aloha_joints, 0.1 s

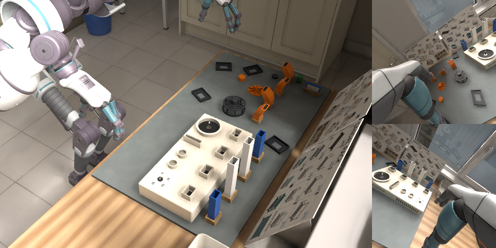R joints 85 74 -18 122 -106 94 -145, 629 -420 267, 1 0 -100, 100 0 1, 119, tips 21 -14 152, 30 130 154, 6 130 155. L joints 118 63 -53 128 73 -98 58, 628 251 281, 1 0 -100, -100 0 -1, 119, tips 22 14 152, 30 -130 154, 6 -130 154. Torso joints 292. Base. Camera 1314 -1024 1077, -40 62 -68, 83 55 1
[2.059, 1.099, -0.923, 2.242, 1.268, -1.714, 1.010, 1.00, 0.022, 0.014, 0.152, 0.030, -0.130, 0.154, 0.006, -0.130, 0.154, 1.475, 1.286, -0.307, 2.124, -1.858, 1.638, -2.526, 1.00, 0.021, -0.014, 0.152, 0.030, 0.130, 0.154, 0.006, 0.130, 0.155, 0.292, 0.000, 0.000, 0.000]

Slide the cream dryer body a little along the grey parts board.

[2.061, 1.100, -0.922, 2.245, 1.272, -1.717, 1.011, 1.00, 0.022, 0.014, 0.152, 0.030, -0.130, 0.154, 0.006, -0.130, 0.154, 1.474, 1.289, -0.304, 2.126, -1.853, 1.640, -2.525, 1.00, 0.021, -0.014, 0.152, 0.030, 0.130, 0.154, 0.006, 0.130, 0.155, 0.292, 0.043, 0.000, 0.000]
